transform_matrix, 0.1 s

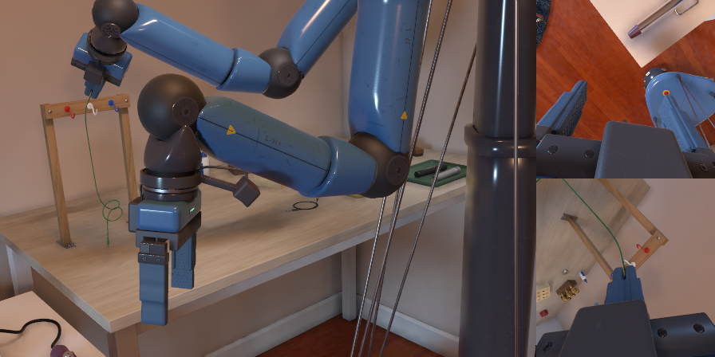R 651 -36 1172, 53 -58 -62, 84 25 49, 3. L 352 452 982, 8 7 -99, 0 -100 -7, 94. Base. Camera 120 1061 1300, 16 -95 -27, -99 -16 -5
right matrix: 0.131 0.837 0.531 0.651 0.775 0.248 -0.582 -0.036 -0.619 0.488 -0.616 1.172; gripper: 0.003
left matrix: 0.996 0.003 0.084 0.352 -0.003 -0.997 0.071 0.452 0.084 -0.071 -0.994 0.982; gripper: 0.094
base: 0.000 0.000 0.000

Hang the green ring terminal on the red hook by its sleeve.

right matrix: 0.069 0.870 0.489 0.675 0.819 0.230 -0.525 -0.050 -0.569 0.437 -0.696 1.155; gripper: 0.000
